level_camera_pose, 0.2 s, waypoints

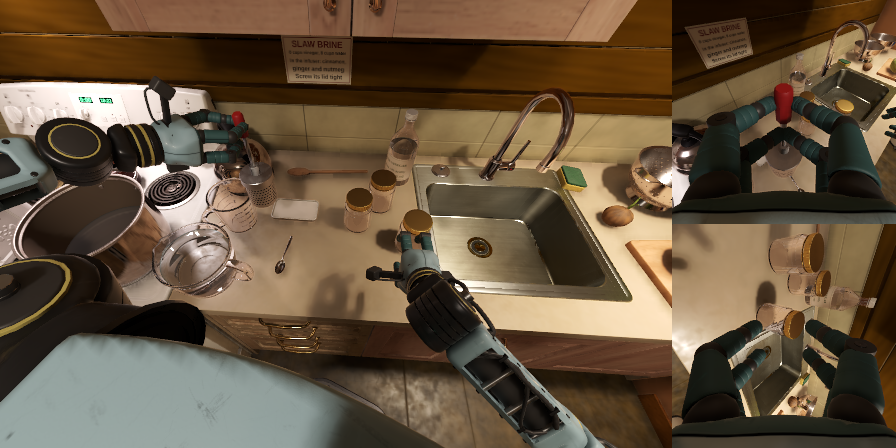R 149 482 270, 7 64 76, 6 -77 64, 44, tips 18 -30 131, 19 30 131, -19 30 131, -19 -30 131. L -180 295 414, 66 34 67, 71 0 -71, 11, tips 19 13 129, 19 -14 130, -19 -5 126, -19 5 126. Base. Head 25 54. Camera 689, 0 81 58, 100 0 0
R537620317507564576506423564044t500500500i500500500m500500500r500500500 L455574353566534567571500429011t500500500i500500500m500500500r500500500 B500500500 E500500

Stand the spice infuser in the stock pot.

R537620317506565576506424564044t500500501 L454573353567533566570500429000t500472483i496543466m500532474r500468474 B473543498
